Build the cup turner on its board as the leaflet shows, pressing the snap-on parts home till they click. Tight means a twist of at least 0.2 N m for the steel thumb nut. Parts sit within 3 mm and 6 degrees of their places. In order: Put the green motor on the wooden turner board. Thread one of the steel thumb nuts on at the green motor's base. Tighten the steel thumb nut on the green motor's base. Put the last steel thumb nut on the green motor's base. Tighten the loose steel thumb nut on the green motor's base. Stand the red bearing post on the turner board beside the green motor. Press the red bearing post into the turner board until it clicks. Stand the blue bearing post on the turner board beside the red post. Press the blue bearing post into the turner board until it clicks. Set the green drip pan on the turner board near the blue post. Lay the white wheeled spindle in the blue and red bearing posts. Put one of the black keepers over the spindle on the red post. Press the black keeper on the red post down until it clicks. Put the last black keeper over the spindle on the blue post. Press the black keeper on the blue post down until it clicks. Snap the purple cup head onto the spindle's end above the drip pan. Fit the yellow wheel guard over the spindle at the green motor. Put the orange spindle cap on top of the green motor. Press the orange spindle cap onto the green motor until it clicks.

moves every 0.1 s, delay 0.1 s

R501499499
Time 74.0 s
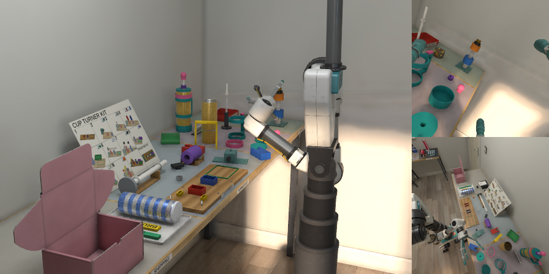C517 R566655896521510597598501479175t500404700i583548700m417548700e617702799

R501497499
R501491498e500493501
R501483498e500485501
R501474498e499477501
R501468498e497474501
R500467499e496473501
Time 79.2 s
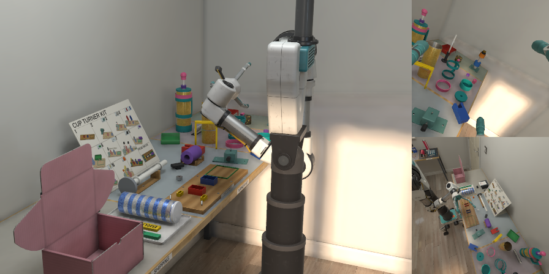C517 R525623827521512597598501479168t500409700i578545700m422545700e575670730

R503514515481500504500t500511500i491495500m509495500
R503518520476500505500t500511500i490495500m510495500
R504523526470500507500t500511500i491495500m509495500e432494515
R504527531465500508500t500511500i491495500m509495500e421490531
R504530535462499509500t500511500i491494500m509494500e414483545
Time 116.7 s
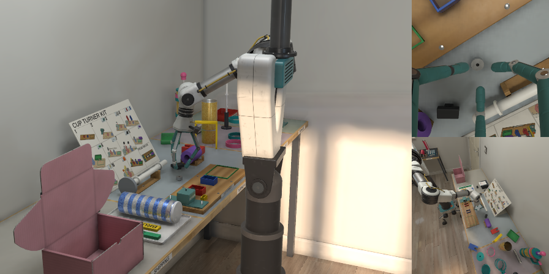C517 R470700808488599499401488489040t500473699i522513700m477513699e555581784

R501527499
R501525499500500500500
R501519498
R501512498
hold
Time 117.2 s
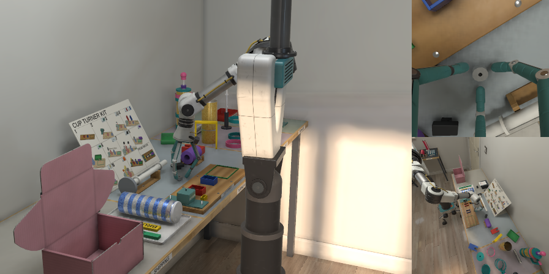C517 R470711808488599499401488489040t500473699i522513700m477513699e550585784

R501501499500500500500
R501499499
hold
hold
Rt500504500i495497500m503498500
hold
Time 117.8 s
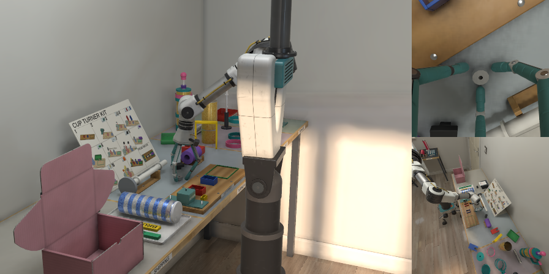C517 R470713808488599499401488489040t500473699i522513700m477513699e550585784

Rt500504500m503498500
Rt500504500i495497500m503498500
Rt500504500i495497500m503498500
Rt500504500m503498500
Rt500504500i495497499m503498500
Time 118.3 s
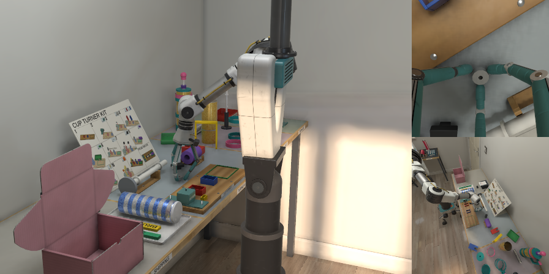C517 R470713808488599499401488489026t500480699i515509700m482510699e549585784

Rt500504500i499499499m504498500
Rt500502500i497498499m502499500
Rt500505498i492495497m507496497
Rt500509496i486492494m512492495
Ri487493496m511493496
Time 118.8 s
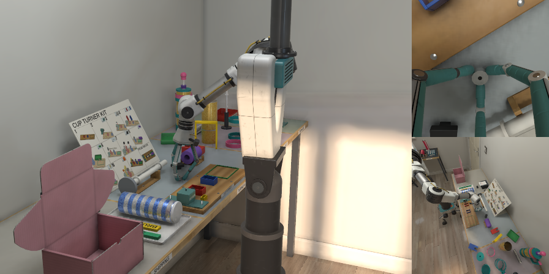C517 R470713808488599499401488489021t500482699i513508699m484509699e550585784

R501496498i488493496
R501492498t500508498
R501486498
R501481499m512494496
R500481499
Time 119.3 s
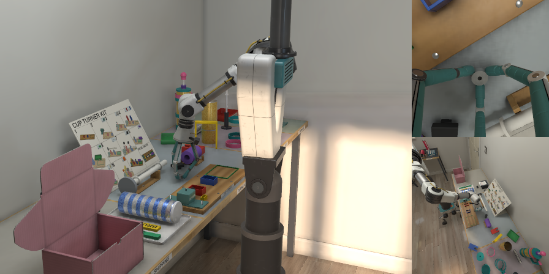C517 R470710808488599499401488489020t500483699i512507699m484509699e551585784

hold
hold
hold
hold
R501496498500498500500
R501493497501495500500
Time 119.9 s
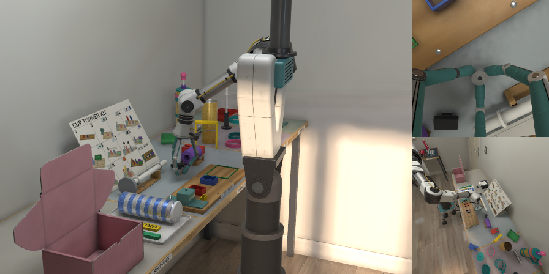C517 R470707808488599499401488489020t500483699i512507699m484509699e552584784

R500488494501488499500
R499482491502480498500
R498477485502472498500
R498474480503466498500
R498474475503462497500
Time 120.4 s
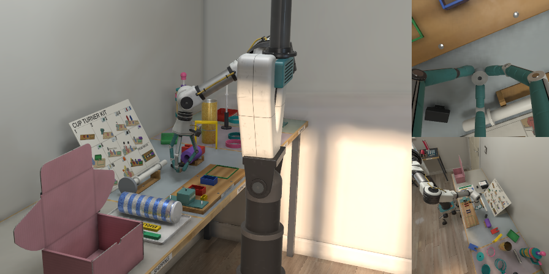C517 R470702806490599498405490470020t500483699i512507699m484509699e554582784

R498476471503460497500
R497479469502460497500
R496482467502460497500e496495501
R496484465501460498500
R496486464501459498500
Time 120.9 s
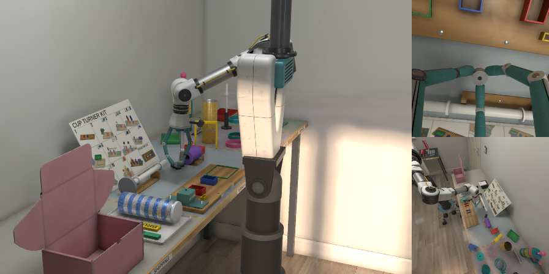C517 R469693795494600498434495425020t500483699i512507699m484509699e555581784

R496488463500459497500
R496489463500459497500
R496491463500459497500
R496492462499459498500
R496494462498459498500
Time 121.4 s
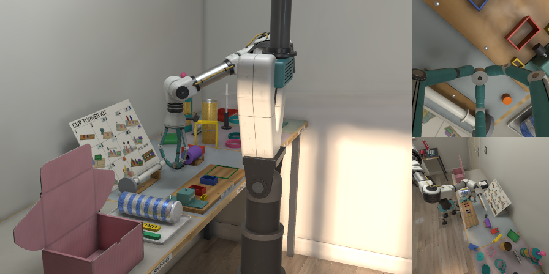C517 R467689780500600497486497401020t500483699i512507699m484509699e552580784

R496496462498460498500
R496499462498460498500e483498501
R496501462498460498500e481500500
R497504463497459499500e481500500
R497507464497459499500
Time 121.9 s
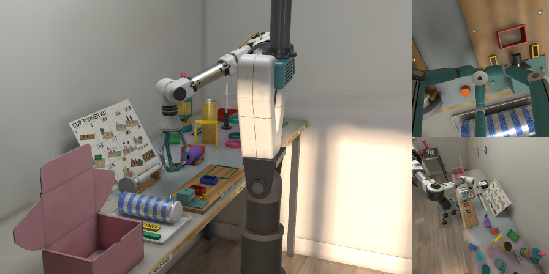C517 R466688766505600496542494409020t500483699i512507699m484509699e546580784

R497513467496460499500
R497517472496462498500
R498522478496467498500
R499524484497473499500
R500522490498481500500
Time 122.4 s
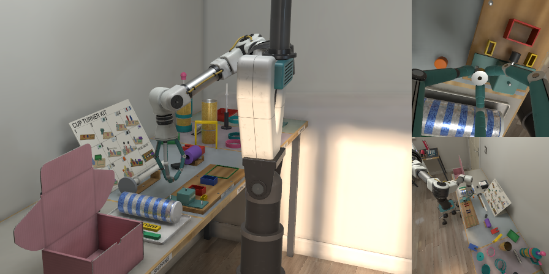C517 R465694753510599495583489445020t500483699i512507699m484509699e536582783

R500518494499489500500
R501511497
R501505498500498500500
hold
hold
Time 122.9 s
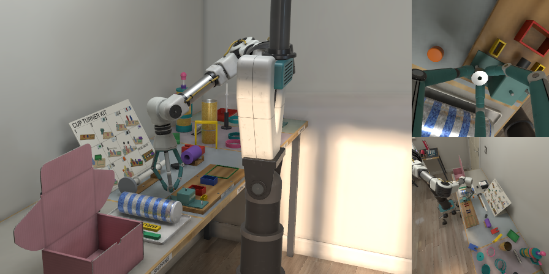C517 R465701751512599495591487460020t500483699i512507699m484509699e532585783

hold
R499501499
R499503500
R498504500
R499503499
R500502498
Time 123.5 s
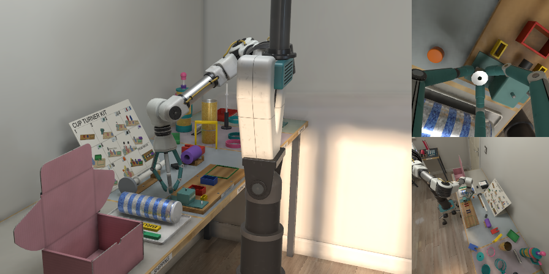C517 R464702751511599495591487460020t500483699i512507699m484509699e532586782

hold
R501500498
R501500498
R501500499
R501500499
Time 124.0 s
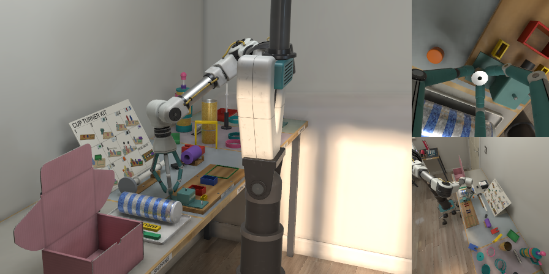C517 R464703751511599495591487460020t500483699i512507699m484509699e531586782

R501500500
hold
R501500500
hold
R500500499
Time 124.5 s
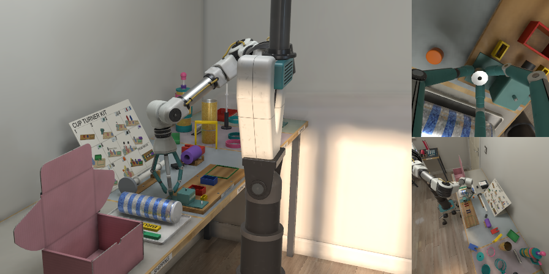C517 R464704751511599495591487460020t500483699i512507699m484509699e531586782

R500501498
R500501498
hold
Rt500507498i489493496m513495495
hold
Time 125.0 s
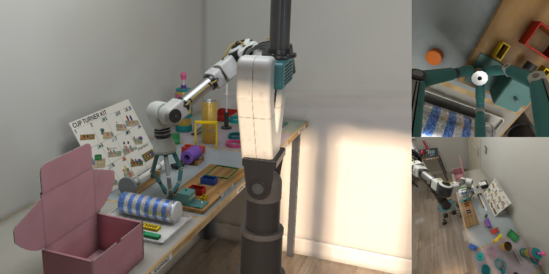C517 R464705751511599495591487460020t500483699i512507699m484509699e531587782

hold
R501500499m511494496
R501501499
R501503499
R500504499501503500500
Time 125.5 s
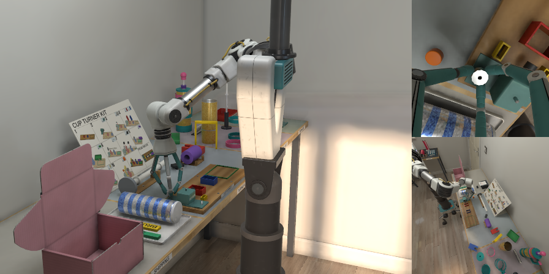C517 R464705751511599495591487460020t500483699i513507700m485509698e531587782

R500503498502516497500
R499500498503532494500i487494495m510493496
R499498499505548490500e484502496
R498498499507560487500
R498498499510567487500
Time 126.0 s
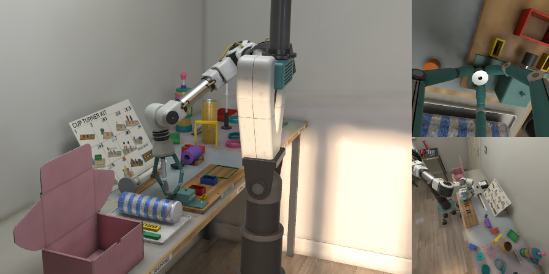C517 R464706751515599494575484436021t500483699i513507699m485509698e528588781

R498498498512570487500t500509497i485493494m513491495e485503496
R499498498514571489500t500509498i484493494m512491496
R499497498516571491500
R500497498517571492500m511491496e496501499
R500498498517571492500
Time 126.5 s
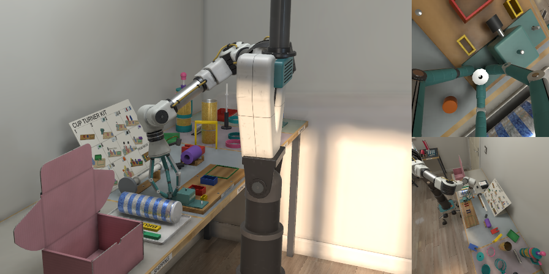C517 R464706750524597490488493401020t500483699i514507700m486509698e523589780

R499498498517571492500
R499498498517571492500i483494494m509491497
R499498499517571492500e497502499
R499498499517571491500
R499498499517571491500t500507498i488498496m505495499
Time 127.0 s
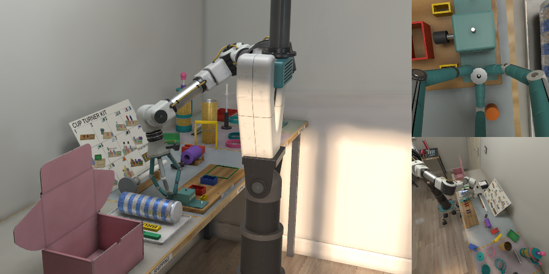C517 R464706750524597490411517457020t500482700i513506700m486508698e523590780

R500499499517571492500e500501500
R500499500518571492500t500508497i489498496
R500499500518571492500i491497497m508496498
R500499500517571492500
R500499501517570492500e501500500
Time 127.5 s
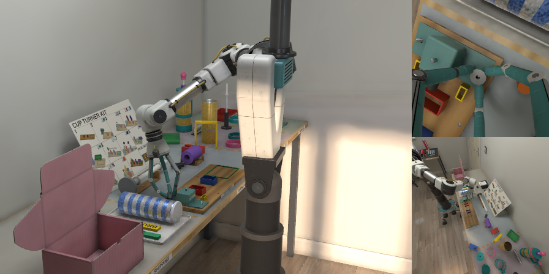C517 R463706750524597489420526554021t500481700i512507699m483508699e523590780

R501499501516565492500m510495497
R501499500514556493500
R501499499509538495500t500508497i492496497m511495496
R501499499505521498500m512494496
Rt500508498i491495498
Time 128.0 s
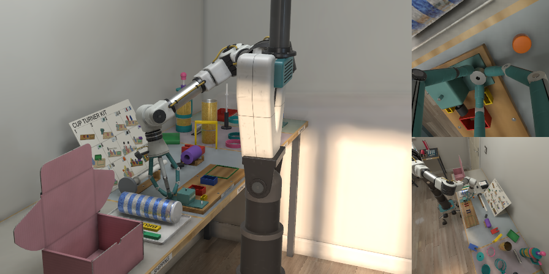C517 R463706751524596489491513599021t500482699i512507698m483509699e523590780

Rm512493495
Ri490495498
Rm512492495
Rt500504499i495497499m506496498
Rt500500499i501500500m500501500
R501498499500499500500t500499500m499501500
R502498498500498500500t500498500i502501500m499501500
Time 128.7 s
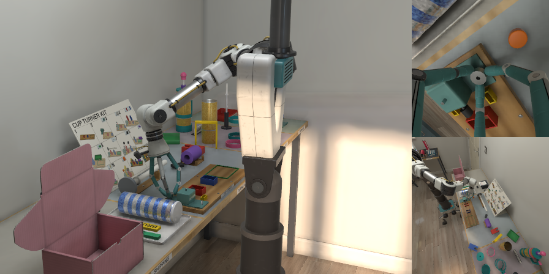C517 R463706751523597489499512599023t500481699i513507699m482509700e524590780

R502497498499496500500t500498500i502501500m498501500
R502497498499495500500
R502496498497486501500m499500500
R501497498493472503500
R501497499489456505500e498498500
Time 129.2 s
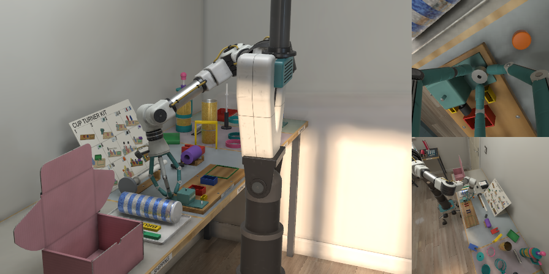C517 R464706751524596489488514598028t500479699i516509699m480510700e524590780

R501498499486443506500
R501498499484436507500
R501499498483432508500e498498500
R501499498483430508500
R501499498483429508500
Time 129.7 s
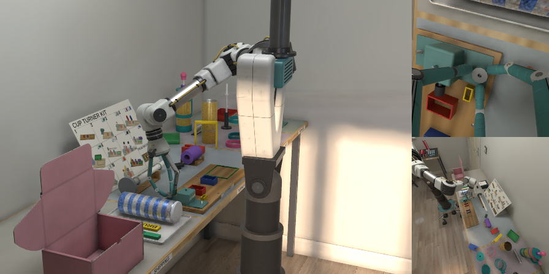C517 R464706751524596489420526555028t500479699i516509699m480510700e523590780

R500498499483429508500
R500498499483429508500i499499499e499499500
R500498499483429508500
R501498499483429508500
R501499499483429508500i499499500e499499500
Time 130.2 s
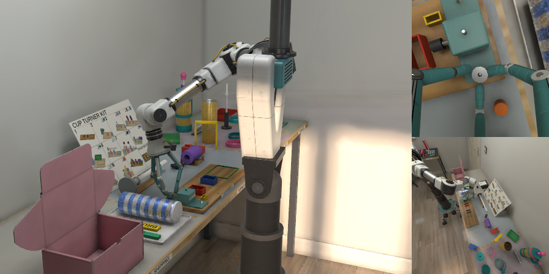C517 R464705751524597490411517457028t500479699i516509699m480510700e523589780

R502499499483429508500i499499500
R501499499483429508500
R501499499483429507500i499498500
R501499499483429507500i499498500e499498500
R501499499483429508500
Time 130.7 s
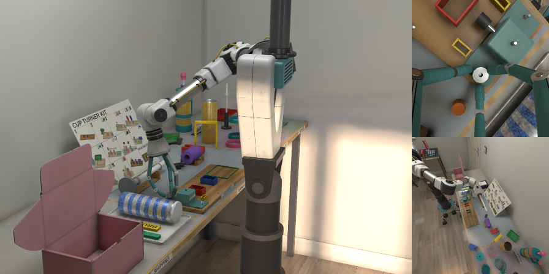C517 R464705751524597490488493401028t500479699i515510699m480510700e523589780

R500499499483429508500i499498500
R500499499483429508500
R500500499484433508500e500499500
R500502499485439507500
R500502499488453505500i498497499
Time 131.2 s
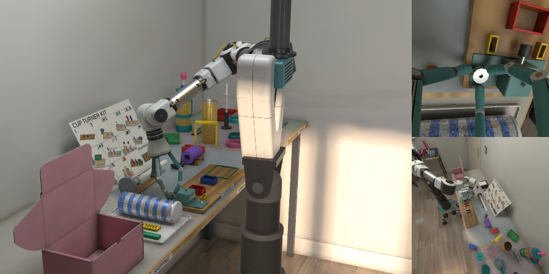C517 R464706751523597490575475439028t500479699i516509699m480510700e523588780

R500501498493471503500
hold
R501499498499495501500
hold
Ri497497498
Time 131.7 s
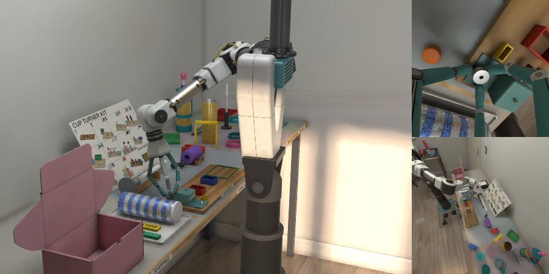C517 R464706751524597490592474469028t500479699i516509699m480510700e523588780

R500499499
Rt500501501i500499500m504499500
Rt500503501i501501501m505498500
Rt500504501i502501501m505498500
Rt500505500m505497500
Rt500506499m501500499
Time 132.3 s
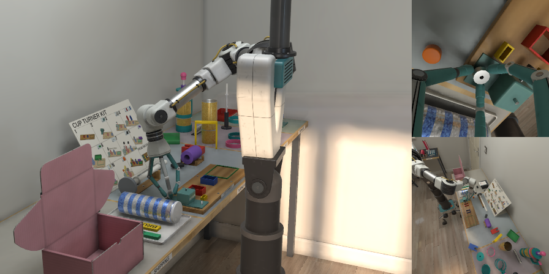C517 R464706751523597490592475470025t500482700i517510700m484509700e523588780

Rt500504498i495497498m506497497
R501499499501502500500t500506497i491495497m509494496
R502499499503510499500t500504498i493496498m508494497
R501498499505522498500t500506498i493497498m509494497
R501498499510540496500t500507498i492497498m510494497e499499500
R501498499514556494500t500508498i491497497m511493496
R501498499517567492500i490497497
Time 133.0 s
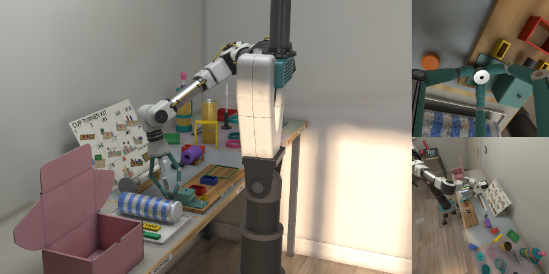C517 R464707751523597490583475450022t500483699i516508699m485509699e523589780

R501498499517572492500t500507498m510493497
R501499499518574492500e500500500
R501498499518574492500i489497497m508492497
R501499498518574491500
R500499498518574491500
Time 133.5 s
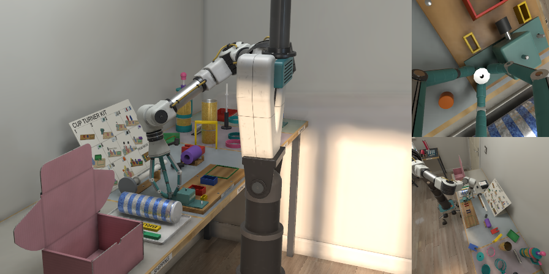C517 R464706751523597490501489401021t500484699i517508699m487509699e523589780

R500499499518575491500e498502499
R501499499519575491500t500508498i489499497m506492499
R501499499519575491500
R501499498518574491500e500501500
R501499499518574492500
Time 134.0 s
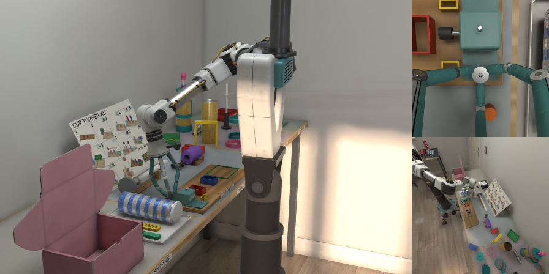C517 R464706751524596490415516450021t500483700i516508699m486508699e523589780

R501499499518575492500
R500499499519575492500t500509497i493497498m507493497e501501500
R500499499518575491500
R500499499518574491500
R500499499518573491500e501501500
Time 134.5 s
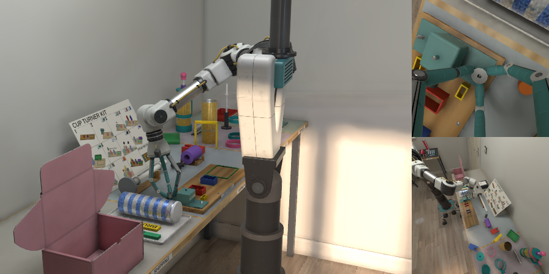C517 R464707751524597489418526552021t500482700i514509698m485507699e523590780

R501499498517568492500t500510497i495496499m508493497
R501498498515560493500
R500499498510541496500
R500499499
R500499499502509499500i495495499m510493496
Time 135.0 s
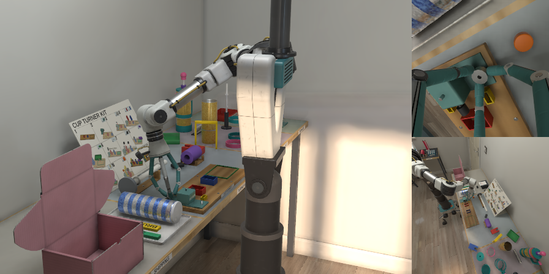C517 R464707751524597489493513599021t500483699i514509698m484507700e524591780

Rm511492496
Rm510493496
Rt500510497i494494498m511492495
R500498499500499500500t500505498i497497499m506496498
R500498499500498500500t500499500i499500500m499500500
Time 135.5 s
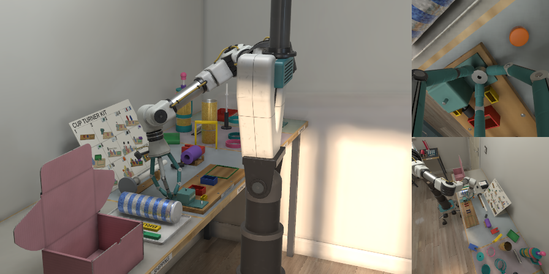C517 R464707751524597489501512599021t500483699i514509698m485507700e524591780

R500497499498492501500i501501500
R500496498496481502500t500499500i502501500m499501500e498497500
R501495498492466504500t500498500i503501500m499501500e498497500
R501496498488449506500t500497500i503501500m498502500e497496500
R501497499485437507500i501501500
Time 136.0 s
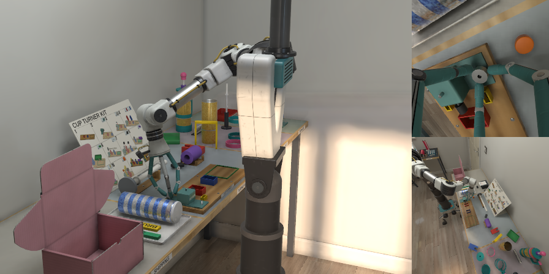C517 R464706751524597489476517596027t500480700i517510698m482509700e524590780

R501498499483431507500m498502499
R501498499482428508500i500500501
R501499499482427508500i501500501m500501500e499499500
R501499499482426508500
R501499498482426508500m501500500
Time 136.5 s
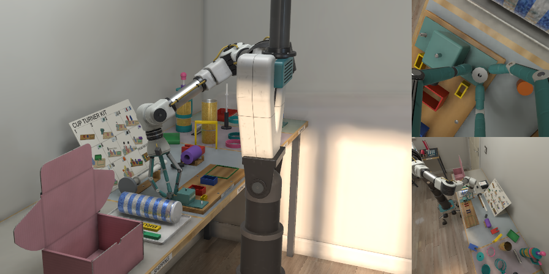C517 R464705751524596489408526528031t500478700i518511699m480511700e524589780

R500498498482426508500
R500498499482426508500e499498500
R501499499482426508500
R501499499482427508500
R501499498482427508500e499498500
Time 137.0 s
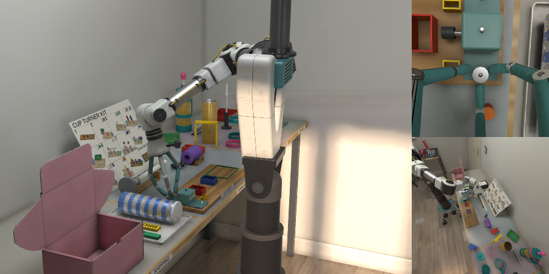C517 R464705751524596490429510430030t500478700i518511699m481511700e523589780

R501499499482427509500
R500498499482426509500i501500500
R501499499482426509500
R501499499482426508500e499499500
R501500499482426508500
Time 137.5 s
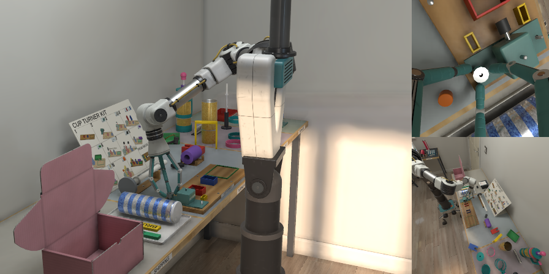C517 R464705751524597490524484404031t500478700i519511699m481511700e523589780

R500501498483430508500
R501502498485436508500
R501502499488450506500e500500500
R501501499493469504500
hold
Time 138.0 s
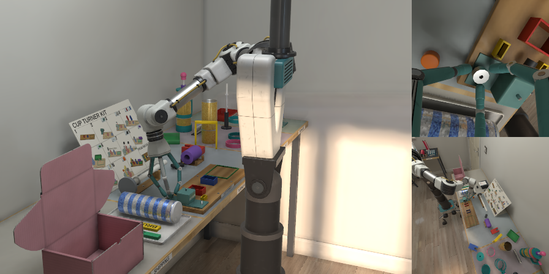C517 R464706751523597490589474463031t500478700i519511699m481511700e523589780

hold
hold
hold
Rt500503500i498499500m503499500
R501498499t500505500i496498500m505498500
Rt500505500
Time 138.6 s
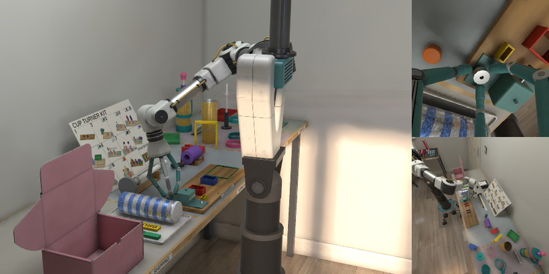C517 R464707751523597490592475470028t500480700i518510699m482510700e523588780

Rt500505500i496498500m505497500
Rt500502499i498499499m503498499
Rt500506498i493496498m508495497
R502499499t500510496i488493495m513493494
Rt500512496i486492495m515492494
R501499499501502499500
R501498499503510498500
R501498499505522497500m515493495
R502498499510540496500
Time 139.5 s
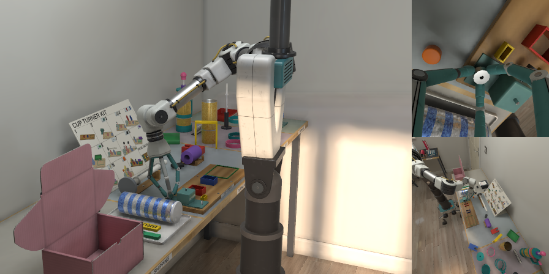C517 R464707751523597490591475467021t500484699i515508699m485508699e523588780

R502498499514556494500t500509498i488496496m512493496e500500500
R502498499516567493500t500507498i489498497m510493496
R501499499518572492500t500509498i487497496m511492496
R501499499518574492500t500510497i485497495m513491495
R501499498518574491500i484496494m513490495e497501499
